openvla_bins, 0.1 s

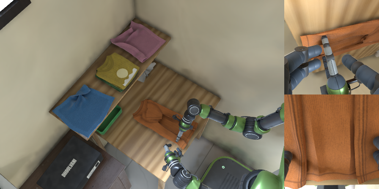R 245 217 1746, 1 42 91, 52 -78 35, 122, tips 0 -70 147, 12 69 148, -12 71 148. L 173 301 1613, 14 -29 95, -77 -63 -7, 30, tips 0 24 146, 12 -23 146, -12 -23 147. Base. Camera 2493, -4 -44 -90

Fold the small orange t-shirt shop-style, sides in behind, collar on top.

128 128 128 128 128 128 232 128 126 127 128 129 128 128 129 127 128 128 128 128 128 128 61 128 128 128 128 128 128 128 128 128 128 128 128
